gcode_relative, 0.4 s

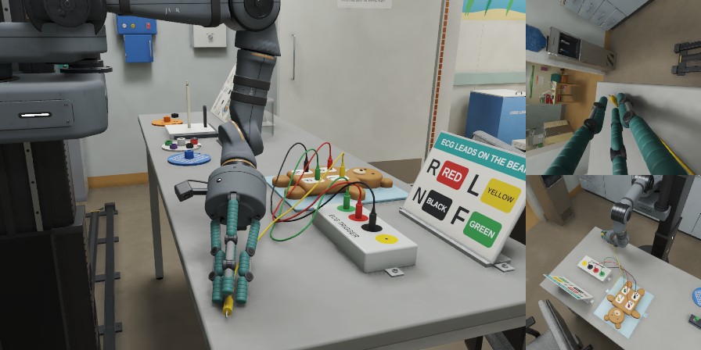R 279 343 872, 78 -28 -57, -56 -72 -41, 24. Base. Camera 858 208 1232, -91 29 -30, 31 95 0

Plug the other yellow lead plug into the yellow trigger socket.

G91 G1 X-0.7 Y0.7 Z1.2 A0.0 B0.0 C-0.1 S0.0
